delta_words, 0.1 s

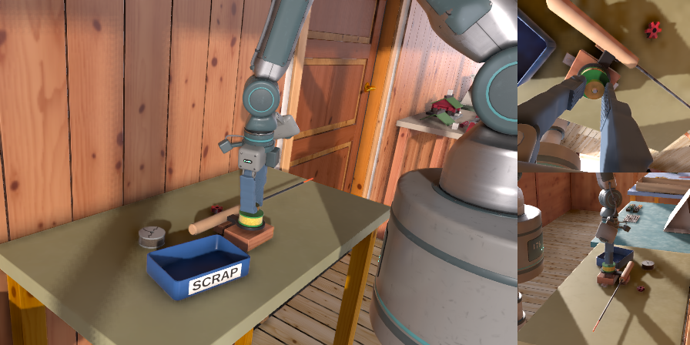R 32 375 901, 5 99 13, 32 -14 94, 30. Camera 466, 3 32 95, 99 -11 0

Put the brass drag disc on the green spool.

R down 4 tipaway 0 close 5
